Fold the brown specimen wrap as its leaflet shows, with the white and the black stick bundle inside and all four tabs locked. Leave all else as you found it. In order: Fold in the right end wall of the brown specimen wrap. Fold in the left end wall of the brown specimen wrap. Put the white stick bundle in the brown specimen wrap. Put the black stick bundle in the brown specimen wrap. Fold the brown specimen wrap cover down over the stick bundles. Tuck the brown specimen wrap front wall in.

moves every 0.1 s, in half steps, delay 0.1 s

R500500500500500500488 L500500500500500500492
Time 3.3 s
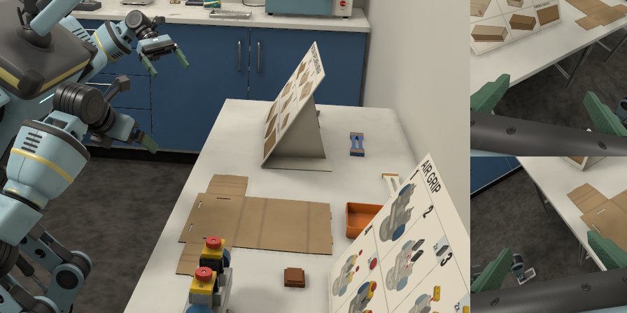C524 R445624549531563571590506456110e393641465 L452624705555557438422509438110e358635730

R527498487501504506500 L532512501511490493500
R567498468499512514481 L581532504529474483491
R594500453500522520500 L609536502540470472500
R600502448498530518487 L608524500545476462492
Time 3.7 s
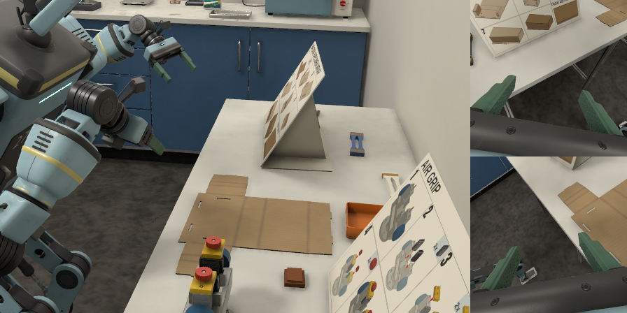C524 R454623544530565569586512451085e396640465 L463628706566559454431524432094e359635730

R599502446495538514500 L596508491546486454500
R601504442493546511488 L585496482547496447492
R603504440491550507500 L574488471549504443500
R603502438490550505492 L563482460551512443493
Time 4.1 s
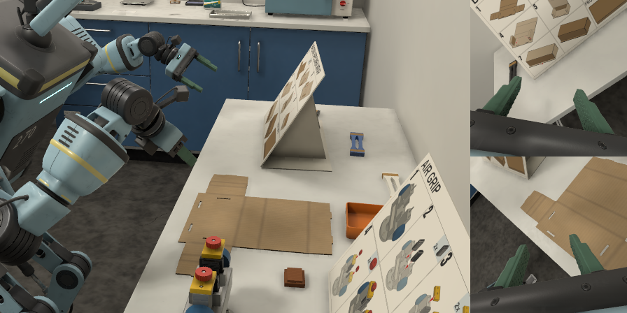C524 R477624532542572556566519427060e403635468 L483630703588542477453567443078e365634732

R601500438492548505500 L550480453551516445500e522512498
R599502439495546507500 L541482448553518447492
R599504441495544507500 L533486445553520449500
R599506439493544507500 L529488441554520451492
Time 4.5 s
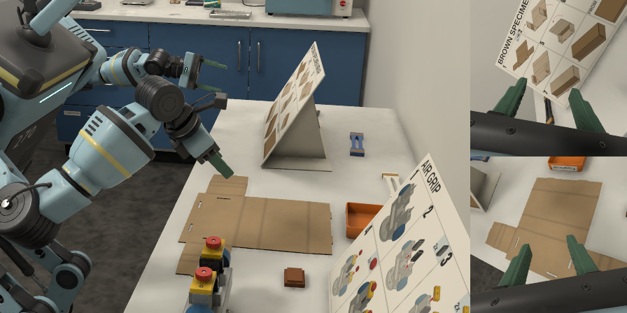C524 R499625519554577536536517408052e411629471 L494626692596512477483596480063e370637731

R597504439492544505500 L524492439556520455500
R597504437492548503500 L520494438558518454492
R570502453492536503500 L518496436556516455500
R530500479496516500500 L518498436556516455492
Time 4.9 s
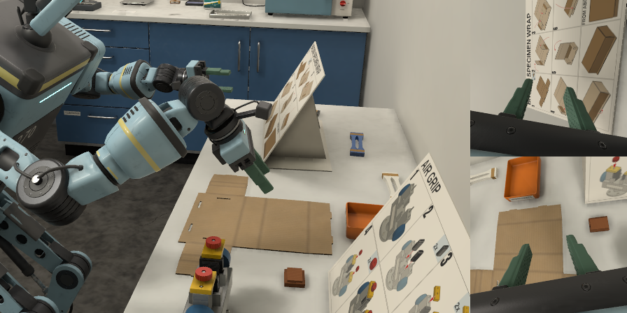C524 R517626507558580516507514401052e422621479 L499624681594493466514598517047e377643729

L516498434556516455500
R500500498500502498500 L516498432556514455492
L516498432556512453500
R500500502 L516498432556512451492
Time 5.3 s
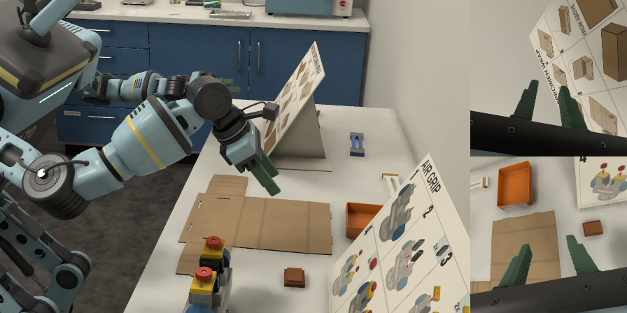C524 R521626504559580510500512401052e424619481 L502623666584479449549571551031e387647727

L514498432554510451500
L512496435554510451493
L512494433554512451500
L512494433551512449493e561494484
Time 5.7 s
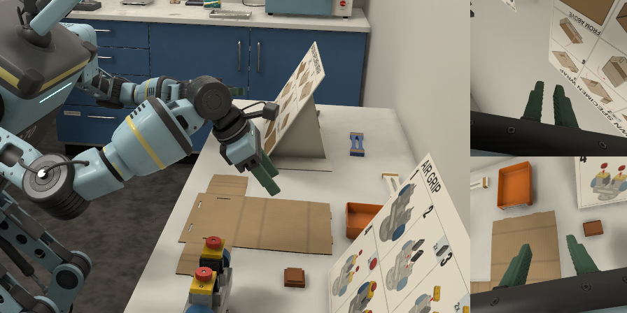C524 R521626504559580510500512401052e424619481 L505623651569473433572522566016e399649723

L510494435549512449500e558496480
L510494433551514449492e561486482
L508494433551514449500
L508498433551516449500
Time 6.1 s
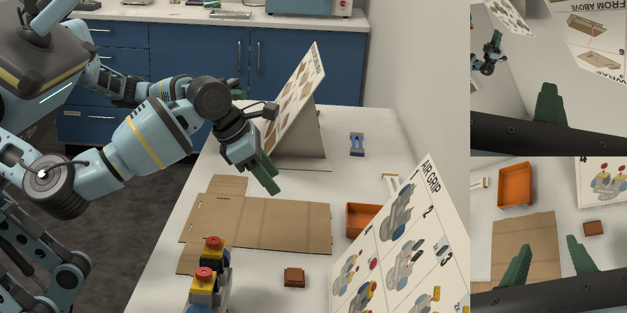C524 R521625504559580510500512401052e424619481 L508621634550480416574460553000e413647719

L506502435552518451500
L506504435554518451500
L506510435554520453500
L506514437556520457500
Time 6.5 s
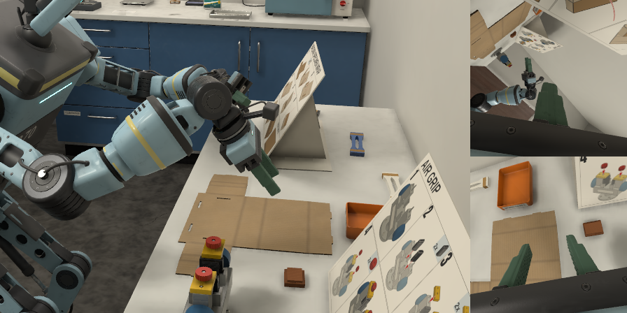C524 R521625504559580510500512401052e424619481 L509622619533499406554418520000e427640714

L506520439556520459500
L509526441561520460500
L511530443561518464500
L513532445563514464500
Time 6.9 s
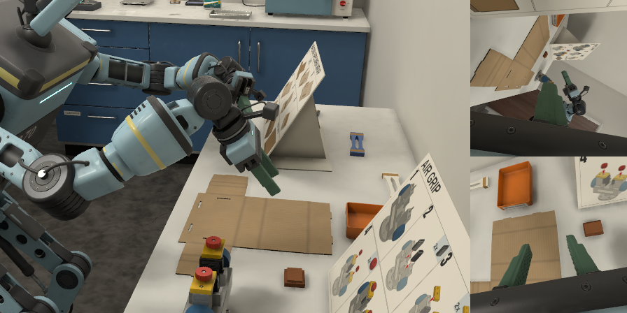C524 R521626504559580510500512401052e424619481 L511627606523532408525407474000e440631706

L517534448565510466500
L520530452567508466500
L522526454567504464500
L524520454565500462500
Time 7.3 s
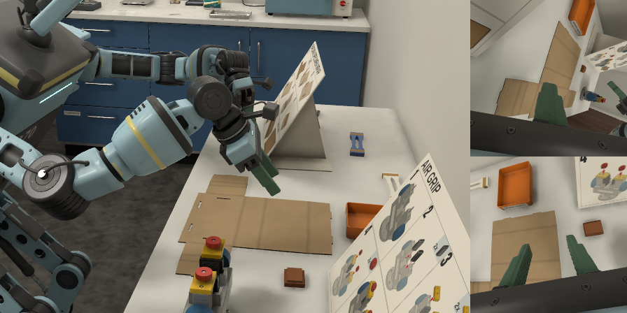C524 R521626504559580510500512401052e424619481 L515634594530566431498428431000e452620694

L523508450562498458500
L521496446558494454500
L514490457541494464500
L506494479517498484500
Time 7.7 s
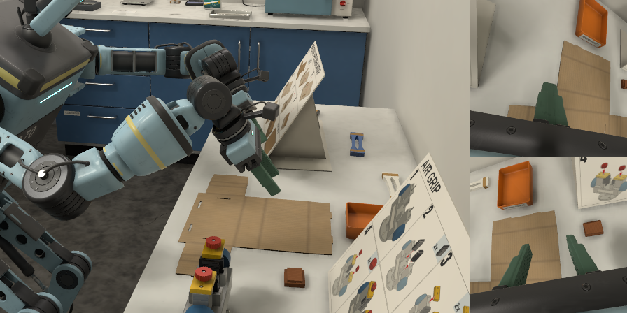C524 R521626504559580510500512401052e424619481 L519635583555576464483469407000e461609676

hold
L500502502500500500500
hold
B495500494
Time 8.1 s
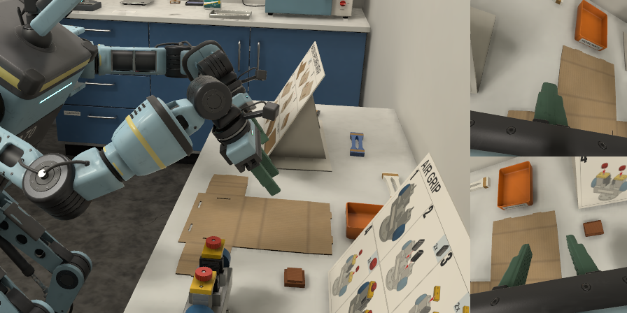C524 R521625505559580510500512401052e424619481 L520635582558575468482473405000e462608671

B481500481
B467500466
B459500459
B463500463
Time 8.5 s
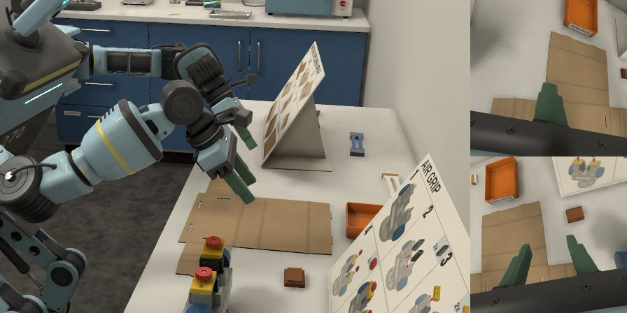C524 R505626494559580506493512401052e410619479 L509635572555575464476473407000e459608666

B476500476
hold
hold
hold
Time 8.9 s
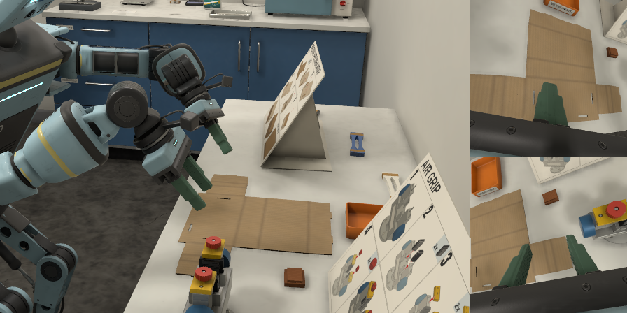C524 R489625487560580502487512402052e389619476 L498635564553575460470473408000e452608660

hold
hold
hold
hold
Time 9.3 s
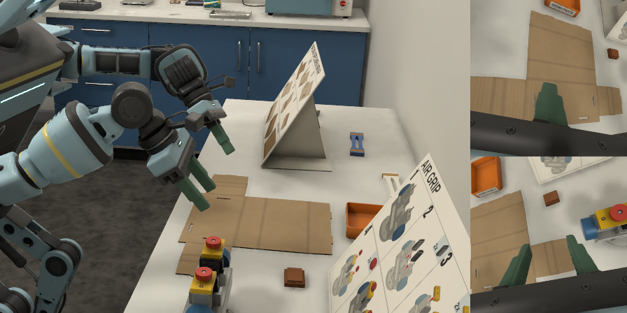C524 R490625487560580502487512402052e391619477 L499635564553575460470473408000e453608660

hold
hold
R500504500 L500504500e500514498
R500520500e497510492 L500520500e501550492
R502538500e497522488 L500540500500500502500e501582488
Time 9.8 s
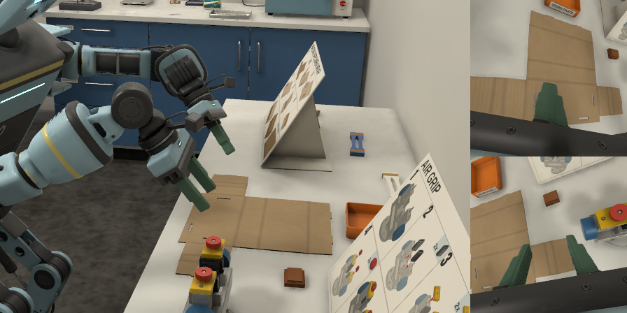C524 R490626487560580502487512402052e390620477 L499635564553575460470473409000e453609660

R502548498e497532488 L500550498e501592486
R500546500e497534488 L500548498e499584488
R500538500e499532490 L500540500e499574488
R500524500e501526490 L500526500e501564488
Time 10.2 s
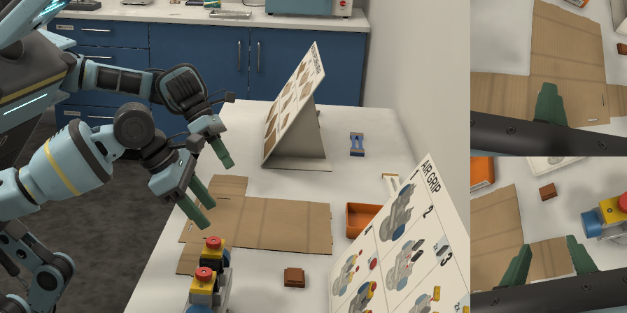C524 R490636487559581502487512402052e389626474 L499645564552575460470473409000e453627657

R498508500e501514492 Le501544488
L500498500
hold
hold
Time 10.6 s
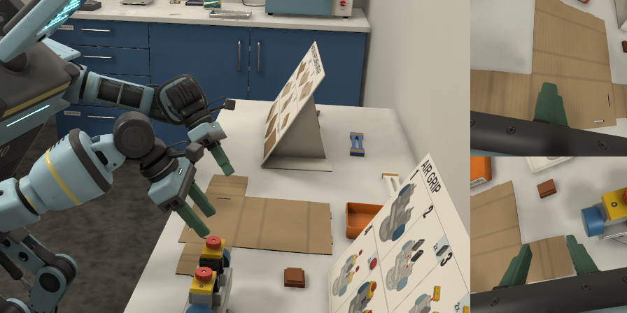C524 R490638487560580502487512402052e389630472 L499648564553575460470473409000e453637655

L500504500
R500506500
R500526500
R500550498
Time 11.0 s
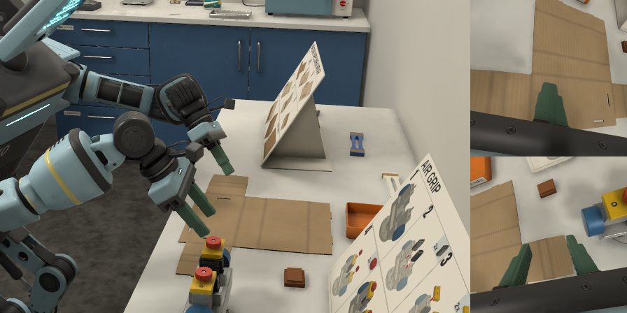C524 R490639487560580502487512402052e389630472 L499648564553575460470473409000e453637655

R500560498
R498556498
R498534498
hold
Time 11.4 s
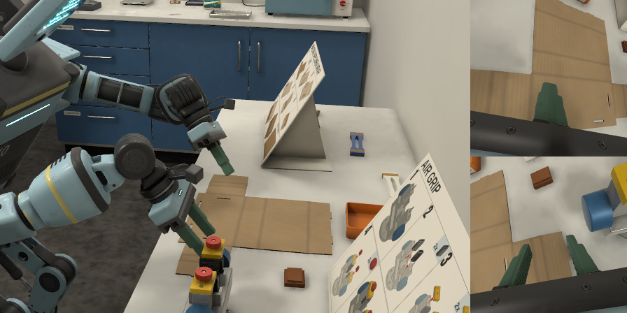C524 R490650487560580502487513402052e387636472 L499648564553575460470473409000e453637655

hold
R518534498 L508526483
R534564497500498500500 L517552464502500498500
R526566498 L519560462
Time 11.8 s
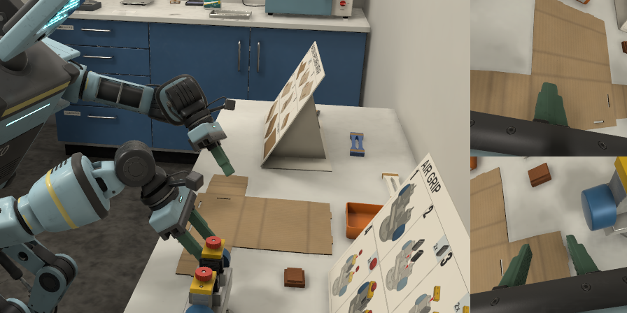C524 R491654486560580502487512402052e387637472 L500650563553575460470473409000e453637654

R508544501500498500500 L515548472
R498520502 L507538485500498500500
R498520502 L501530494
L502518500
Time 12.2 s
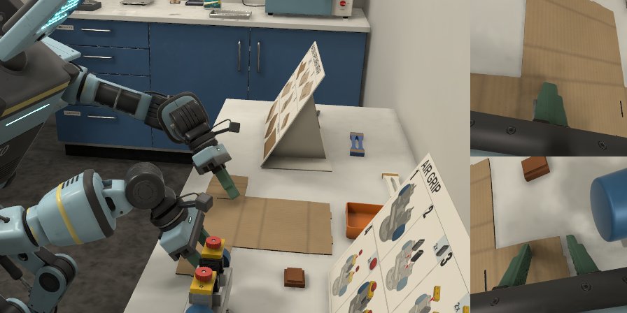C524 R495662486560580503489512401053e388640474 L502660557554575461470474408000e451642648

hold
hold
R499514508
R499508512
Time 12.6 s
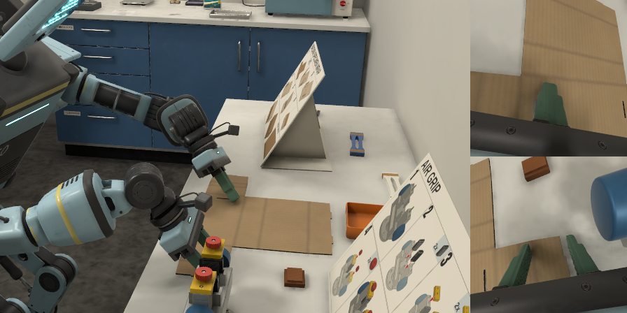C524 R495662486561579502489511401053e388640474 L502662556554574461471473408000e451642649

R500506516
R500502520
R501492516
R503480510
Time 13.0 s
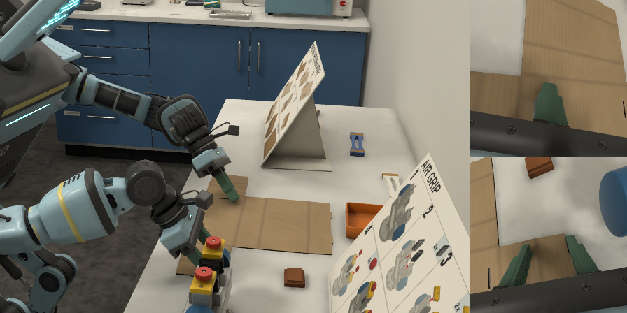C524 R494662488560580502489511401053e388640475 L502662556554574461471473408000e451642649

R503470512
R504468518
R504474524
R505482530
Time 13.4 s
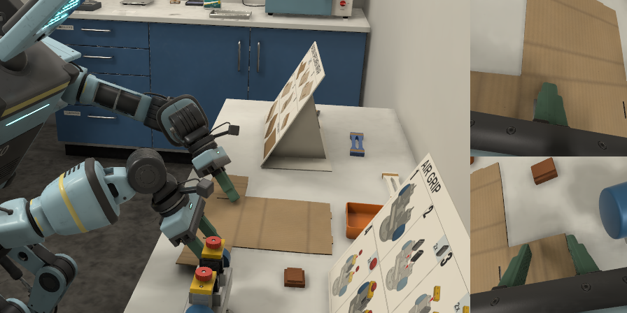C524 R494657489559580502488511401054e390638475 L502662556554575461471474408000e451642649

R507490529
R504498522
R502506500
R498514478
